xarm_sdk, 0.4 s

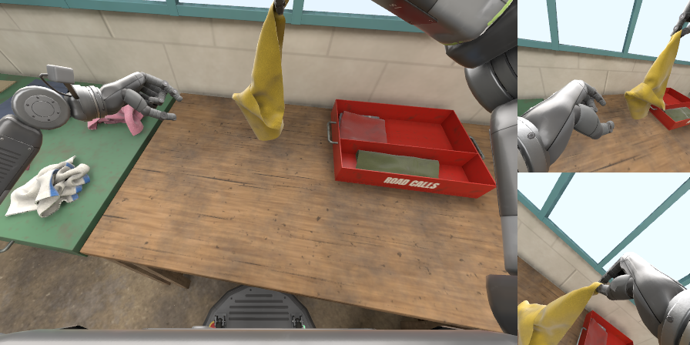R 557 -35 1236, 47 -8 -88, 88 2 47, 0, tips 15 40 125, 16 53 126, 6 45 63, -10 43 56, -22 42 51. L 501 200 1054, 7 -78 -62, -96 11 -26, 22, tips 15 -21 124, 15 -73 125, 7 -43 74, -10 -41 66, -21 -39 59. Base. Head 0 52. Camera 88 2 1370, 58 0 -81, 0 -100 0
right.set_servo_cartesian([557.1, -35.4, 1236.0, 152.0, 4.8, 88.8])
right.set_gripper_position(0)
right.move_thumb(15.0, 39.7, 125.5)
right.move_index(16.3, 53.4, 126.1)
right.move_middle(6.2, 44.8, 62.8)
right.move_ring(-10.2, 43.2, 56.0)
right.move_little(-21.9, 41.5, 50.7)
left.set_servo_cartesian([501.2, 199.9, 1054.0, -157.5, -48.2, -113.8])
left.set_gripper_position(196)
left.move_thumb(14.6, -21.0, 124.1)
left.move_index(15.0, -72.9, 125.3)
left.move_middle(6.6, -43.4, 74.1)
left.move_ring(-10.2, -40.6, 65.9)
left.move_little(-21.3, -39.2, 59.4)
base.move(0.0, 0.0, 0.0)
head.move(0.1, 52.0)

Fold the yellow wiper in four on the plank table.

right.set_servo_cartesian([556.3, -36.2, 1235.9, 152.0, 4.7, 88.8])
right.set_gripper_position(5)
right.move_thumb(17.9, 65.2, 115.2)
right.move_index(21.0, 28.6, 115.4)
right.move_middle(6.2, 44.8, 62.7)
right.move_ring(-10.6, 42.8, 55.8)
right.move_little(-21.3, 41.1, 51.3)
left.set_servo_cartesian([501.0, 199.7, 1054.1, -157.5, -48.2, -113.8])
left.set_gripper_position(195)
left.move_thumb(14.7, -20.8, 124.1)
left.move_index(14.9, -72.5, 125.2)
left.move_middle(5.8, -43.0, 73.6)
left.move_ring(-10.2, -40.6, 66.0)
left.move_little(-20.9, -39.3, 59.5)
base.move(0.0, 0.1, 0.0)
